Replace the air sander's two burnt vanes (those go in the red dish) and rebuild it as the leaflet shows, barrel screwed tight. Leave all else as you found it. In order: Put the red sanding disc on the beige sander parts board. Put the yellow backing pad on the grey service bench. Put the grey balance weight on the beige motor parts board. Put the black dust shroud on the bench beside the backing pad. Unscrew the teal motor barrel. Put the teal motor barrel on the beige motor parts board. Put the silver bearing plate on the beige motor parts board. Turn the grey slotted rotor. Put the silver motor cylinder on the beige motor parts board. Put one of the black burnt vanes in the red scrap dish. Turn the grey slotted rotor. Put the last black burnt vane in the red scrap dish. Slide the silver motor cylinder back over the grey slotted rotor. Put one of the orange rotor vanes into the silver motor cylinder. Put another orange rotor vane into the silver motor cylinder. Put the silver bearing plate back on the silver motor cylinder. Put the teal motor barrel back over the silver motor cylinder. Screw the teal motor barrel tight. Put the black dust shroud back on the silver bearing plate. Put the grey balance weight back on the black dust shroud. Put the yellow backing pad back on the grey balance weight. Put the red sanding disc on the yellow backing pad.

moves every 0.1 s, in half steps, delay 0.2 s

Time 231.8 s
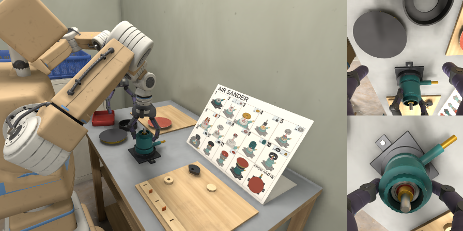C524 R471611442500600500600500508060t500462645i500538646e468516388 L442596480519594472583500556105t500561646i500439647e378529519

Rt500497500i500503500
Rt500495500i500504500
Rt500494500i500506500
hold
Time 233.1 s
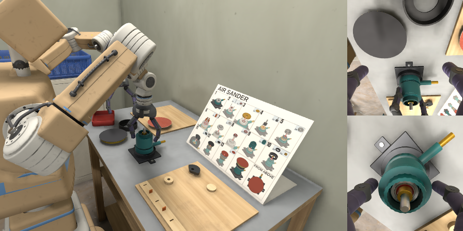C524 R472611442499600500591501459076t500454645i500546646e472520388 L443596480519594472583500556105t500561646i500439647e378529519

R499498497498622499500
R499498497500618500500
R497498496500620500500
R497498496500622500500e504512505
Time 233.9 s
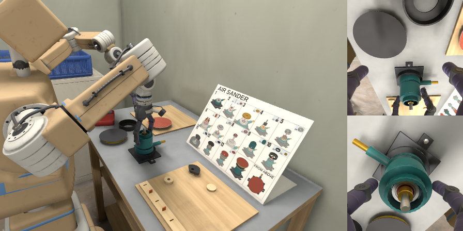C524 R471611442500600500440500420076t500454645i500546646e476526389 L442596480519594472583500556105t500561646i500439647e377529519

R499498497499618502500e496500503
R499498497500622500500e498504504
R497496496500622500500e497502505
R497498496500622500500e498502504
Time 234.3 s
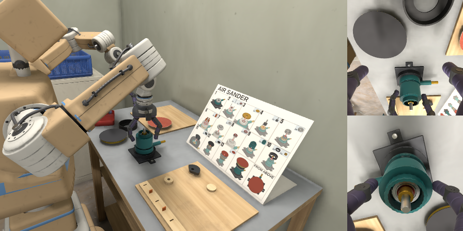C524 R472611442500600500400500496076t500454645i500546646e476526389 L443596480519594472583500556105t500561646i500439647e377529519

R499498497500620500500e500504504
R499498497500622500500e501504503
R500498496500622500500e499502502
R500498496500614500500t500506500i500495500
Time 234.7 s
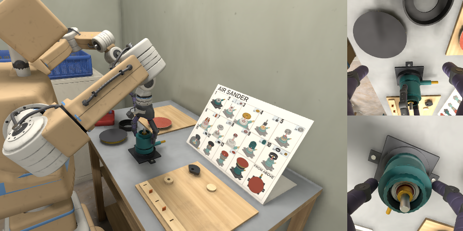C524 R471611442500600500444500583076t500454645i500546646e476526389 L443596480519594472583500556105t500561646i500439647e378529519

R499496497500570500500e501506503
R499498497500526500500t500506500i500495500
R497498496500504500500t500505500i500495500
Rt500500501i500495500
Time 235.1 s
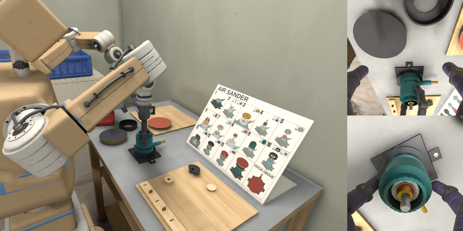C524 R472611442500600500495500600067t500458646i500542646e476526389 L443596480519594472583500556105t500561646i500439647e377529519

Ri500495500
Rt500515498i500478496
Rt500533491i500457486
R500498496502492501500t500543483i500443472
R499496497502450501500t500542484
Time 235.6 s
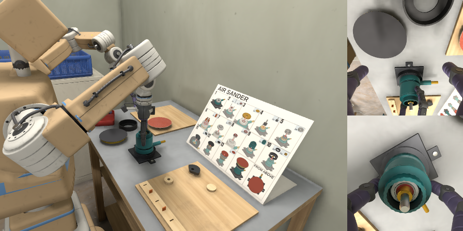C524 R471611442500600500495500600061t500461646i500538646e476526389 L443596481519594472583500556105t500561646i500439647e377529519

R499496497500404500500t500542483i500442470
R499496497500382500500t500542484
R499496497500380500500e480476499
R499496497501380498500
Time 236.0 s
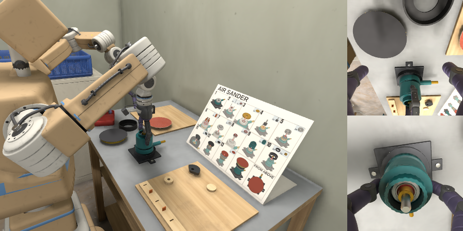C524 R471611442499600500441500581059t500463645i500538646e475524389 L443596480519594472583500556105t500561646i500439647e377529519

R499496497503380499500
R499496497502378501500
R499496497500380500500e476480503
R497496496501378498500e479486505
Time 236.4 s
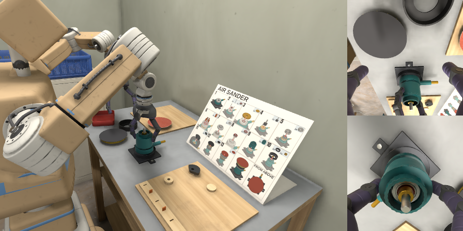C524 R472611442499600500400499505059t500463645i500538646e471519388 L443596480519594472583500556105t500561646i500439647e377529519

R497496496501380498500e492496503
R499496497500382500500e501504503
R499496497500380500500
R498496495500380500500e499500502
